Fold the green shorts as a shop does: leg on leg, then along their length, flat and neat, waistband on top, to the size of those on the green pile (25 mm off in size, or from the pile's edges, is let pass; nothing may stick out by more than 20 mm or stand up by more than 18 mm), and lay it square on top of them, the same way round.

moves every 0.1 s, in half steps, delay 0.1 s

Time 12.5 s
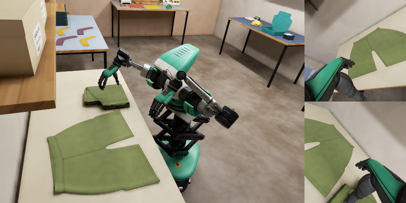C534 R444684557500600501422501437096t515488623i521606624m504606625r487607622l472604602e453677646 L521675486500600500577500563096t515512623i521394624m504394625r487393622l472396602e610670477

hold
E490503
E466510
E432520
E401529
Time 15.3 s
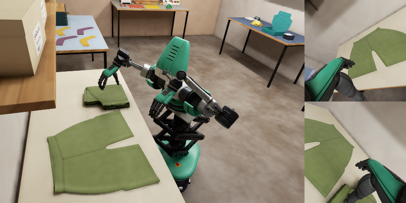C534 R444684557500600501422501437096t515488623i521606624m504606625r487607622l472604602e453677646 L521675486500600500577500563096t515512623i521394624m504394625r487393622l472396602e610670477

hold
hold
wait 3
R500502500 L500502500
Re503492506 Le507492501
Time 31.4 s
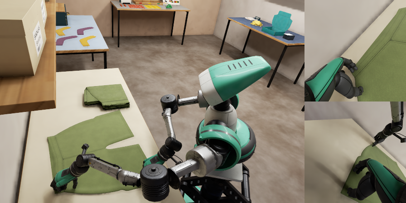C534 R516733421500600500408500460051t515514624i523580625m506580625r490540566l479539560e539684517 L420733404500600500599500512052t515487625i524420625m506420625r490460566l479461560e514659364

R500500500e502510500 L500500500
R500502500e506518499 L500502500
R500504500e508520499 L502504500
R500502500e508516499
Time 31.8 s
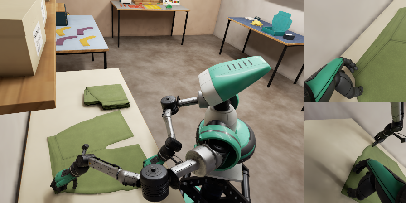C534 R516733421500600500408500460051t515514624i523580625m506580625r490540566l479539560e539686517 L420733404500600500599500512052t515487625i524420625m506420625r490460566l479461560e514660364

R500502500e504512500 L502502500
hold
hold
hold
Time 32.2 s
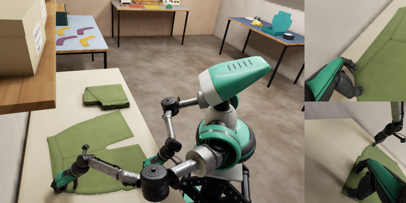C534 R516734421500600500408500460051t515514624i523580625m506580625r490540566l479539560e540688517 L420734404500600500599500512052t515487625i524420625m506419625r490460566l479461560e514660364

R502502500 L500502500
R502506500 L500504500
L500504500
hold
hold
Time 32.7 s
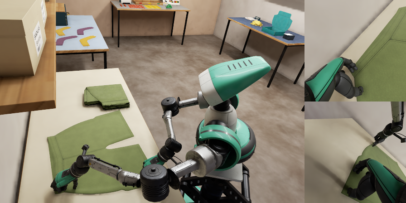C534 R516734421500600500408500460051t515514624i523580625m506580625r490540566l479539560e540688516 L420734404500600500599500512052t515487625i524420625m506420625r490460566l479461560e514660364

R498502500t500504500i500498500m500498500r500500499 L502502500t500496500i500502500m500502500
R496502498t501512499i500494500m500494499r500500498l500500498 L504502500t501486499i500507500m500506499r500499498l500500498
Rt502524496i499489499m500489498r500500497 L504502500t502473494i499514498m500513497r500500497l500500497
R496502498t503535490i499482497m500482495r500500497l500500497 L504502500t504461487i498521495m500520494
R496500498t503530490i499483496m499484495r500500497 L504502500t503471489i498519495m500518495r500500497l501499497
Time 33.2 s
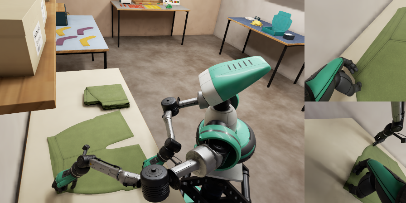C534 R516734421500600500408500460028t516529622i523572625m506572624r490540564l479539558e540688516 L420734404500600500599500512024t516468622i523429625m506429623r490460564l479461558e515660363

R496498498t501516494i499489497m499490497 L504500502t501487495i499510498m500510498l501500498
R496498498t500499501i500498500m500499501 L506498501t499505503i500500501m500500501r500500499l501500500
R498500498t498486505i501504501m501505503r500500502l500500502 Lt498518508i501494503m500492504r500500502l500500502
R498500498t498477507i501508502m501509504r500501503l500499502 L504498500t497526509i502490503m500488505r500500504l500501503
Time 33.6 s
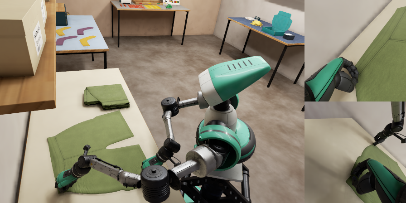C534 R514734420500600500408500460002t517545618i523563623m506562622r490540562l479539556e540688516 L421734404500600500599500512000t517452617i522440623m506441621r490460562l479461556e515660363

R496500498i501506502m500507503r500501503l500499502 L504498500t498520506i502492502m500492504l500500502
R496498498t499489503r500500502l500500502 L504500502t499512503i501493502m500496502l500500502
R496500498t499497501i500499501m500499501 L504500502t500502501i501498501m500501501r500500501
R496500498 L504502500
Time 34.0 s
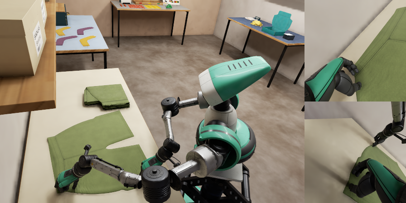C534 R514734420500600500408500460028t515526624i524569625m506569625r490541565l478539559e540688516 L422734404500600500599500512028t515474624i524431625m506431625r490460565l479461559e515660362

R496500498t500502500i500498500 L504502500t500497500i500502500m500503500
R496502498t500507499i500497499m500498499 L504502502t500493499i499503499m500502499
R496502498t501517496i499493498m500494498r500500498l501500498 L504502502t501488497i499506498m500504498r500499498l501500498
Rt502524492i499490497m500491496r500500497 Lt501486496i499507498m500505498r500500497
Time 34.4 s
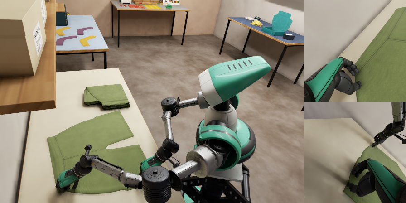C534 R513734420500600500408500460023t515528624i523566625m506566625r490540566l478539560e540688515 L423734404500600500599500512023t515470624i524432625m506434625r490460566l478461559e516660362

Rt502518494m500492497l501501497 Lt501491498i500505499l501500497
Rt501506498i500496499m500497499r500500497 L502500500t500497499m500502500r500500497
Rt500497502i500500501m500501502r500500497l501500498 Lt499502501i500500501m500500501r500500497l501500498
Rt499494503i500501501m500502502r500500497l500500498 Lt499504502m500499501l500500498
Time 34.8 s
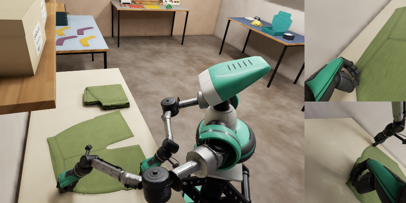C534 R513734419500600500408500460000t516544620i523559623m506559622r490540562l479540556e540688515 L423734404500600500599500512008t516460622i523437624m506438624r490460562l479461556e516660361

Rt499496502i500500501m500501501r500500497l500500498 Li500501500r500500497l500500498
Rt500499501i500499500m500499500l500500498 Lt500501501m500501500r500499498l500499498
Rr500501497l500501498 Li500502500
Rt500500501r500501498
Rt500496501i500501501m500501501r500500502l500500501 Lt500502500i500501500m500499500r500500502l500500502
Rt499492502i501504501m500504502r500499504l501498503 Lt500506501i500499500m500498501l501502503
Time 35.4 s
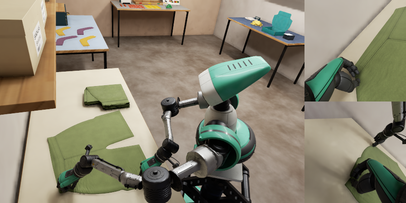C534 R513734419500600500408500460004t516540622i523559624m506559623r491541558l479541553e540688515 L423734404500600500599500512010t515463623i523437625m506438624r490459559l479460553e516660361

Rt499490502i501504501r499500508l500499506 Lt500507501r500500506l500501505
Rt500491502i501504501m500504501
Rt500493501i500503501r500501503 Li500499501r500500504l500500503
Rt500497501i500500501m500500501r500500501l500500501 Lt499500500
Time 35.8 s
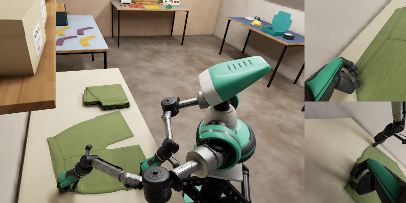C534 R513734419500600500408500460014t515533624i524562625m506562625r490540564l479539557e540688515 L423734404500600500599500512016t515468624i523437625m506437625r490460563l479461557e516660361

R498500498i500499500 L502500500t500494499i500501500m500502500
Rt500503500m500499500 Lt501487496i499504498m500505498r500500497l500500498
Rt501509498i500496499m500497499r500500499l501500499 Lt501484495i499507498m500508497l501500497
R500502500t501512497i499495498m500497498r500500497l501500497 Lt501487496i499507498
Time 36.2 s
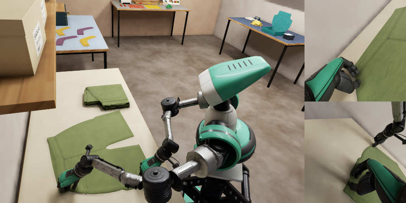C534 R513734419500600500408500460017t515530625i524562626m506562625r490540566l478539559e540688515 L424734404500600500599500512011t515464623i523437625m506439625r490460565l479461559e516660361

Rt501514496i499493498m500494498 Lt502485494i499509497m500508497r500500497l501499497
Rt501512496i499494498m500495498r500500497 Lt502487494i499508497m499507497
Rt501510496i499495498m500495498r500500497l501500498 Lt499512505i501498502m500497503r500500504l500500503
Rt502518492i499491497m499492496l501501498 L502500502t499510504i501496501m500496502
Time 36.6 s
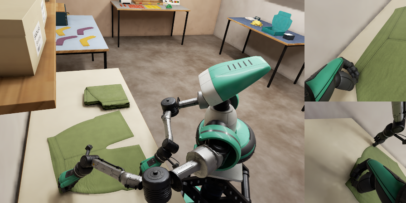C534 R513734419500600500408500460001t516542622i523557624m506558624r490540563l479539556e540688515 L424734404500600500599500512000t516451619i523443623m506446622r491460561l479460555e516660361

Rt502520491i498489496m499491496r500500497l500501498 Lt499511505i501496502m501496503
R498500500t504529483i497484493m499486492l500500498 L502500500t499504502i501502501m500500501
Rt504528484m499487493r500501497l500500498 Lt500493498i500503499m500503499r500500499
Rt503527486i498485494m499488495l500501498 Lt502480492i498509497m499509496r500500497l500500498
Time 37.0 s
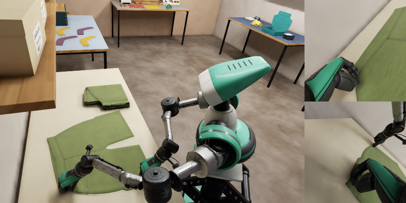C534 R512734419500600500408500460000t516543622i522557624m506555623r490540560l479540554e540688515 L424734404500600500599500512006t515462624i524441625m506442625r491460566l479461559e516660361

Rt504528484i499483493m500487494 Lt503474488i497512495m499512494
Rt505533480i498480492m501486493r500501498l500501499 Lt505469482i497516493m499515492r500500497l501500497
R500500498t505534479i496479491m500485492l500501499 L502500500t505470480i497517492m499516491r500500497
Rt504535478i494480491m498484491r499501499 L502500500i497518491l501499498
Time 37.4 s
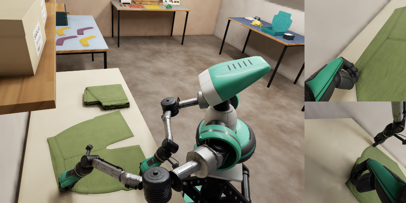C534 R512734419500600500408500460000t518543622i525556624m507554623r490541557l478541552e540688515 L424734404500600500599500512000t516450620i523445624m505449622r491460563l479461557e516660361

Rt504535478m500486492r499502499 Lt505472481i497519491r499500497l500500498
Ri492480491 Lt499511505i504498501m500496503r499500502l500500502
Rt504535478i493479490m500486492 Lt499507505i501502501m500500503r500500505l500501505
Ri493478490 Li496502501
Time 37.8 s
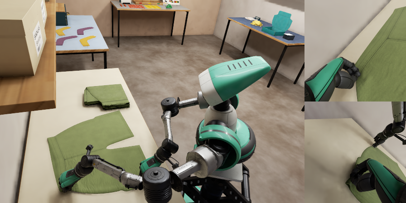C534 R512734419500600500408500460000t518545622i526556625m505551622r490543556l478542551e540688515 L424734404500600500599500512000t517447619i527447624m506451622r490460561l479461555e516660361

Rt503536477 Lt498503503i498505500m500502502
Ri493478489m499485491 Li499507499m500503501
Ri494477489 Li499507499
Li499508498
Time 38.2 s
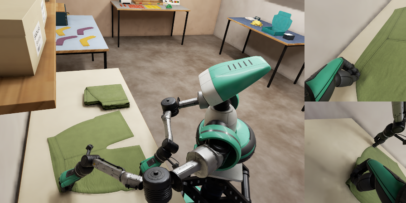C534 R512734419500600500408500460000t518545622i524556626m505551622r490543556l478542551e540688515 L424734404500600501599500511000t516451624i525445626m506452625r491460566l479461560e516660361

R500496502 L500498500t500489496i497509497m500506497l500500499
R498492502 L500494502t502472486i494517492m499513491r500500497l500500498
R498486502 L500490502500498500500t505458474i492524488m497520486l501500497
R500480502 L500486502t505458472i493526486m497520485
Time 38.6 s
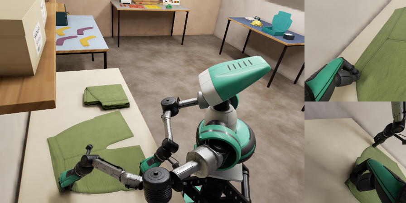C534 R512733419500600500408500460000t519545622i526556626m506551622r490543556l478542551e540687515 L424734404500600500599500512000t517451624i524446627m506454625r491460565l479461559e516660361

R500476504 L498484502500498500500t506459473i496528486m498519487r500500497l501500497
R498478504 L498484504500498500500i493526487m498512491
Lt506466476i493521489r499500497l500500497
Lr499500497
